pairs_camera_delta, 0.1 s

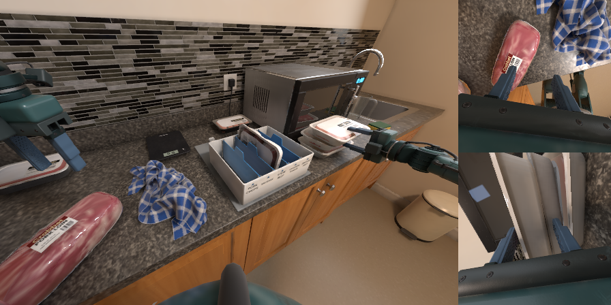R 479 -61 608, -43 -39 81, 9 88 47, 58. L -321 20 288, 0 80 60, 100 1 -2, 59. Base. Head 1 37. Camera 1324, 0 -80 -60

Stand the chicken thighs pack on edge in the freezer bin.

R: position x=-1 y=-7 z=-5 rotation rx=+0.4 ry=+0.1 rz=-0.2 grip=-32 | L: position x=+0 y=+0 z=+0 | head pan=+0.0 tilt=-0.1
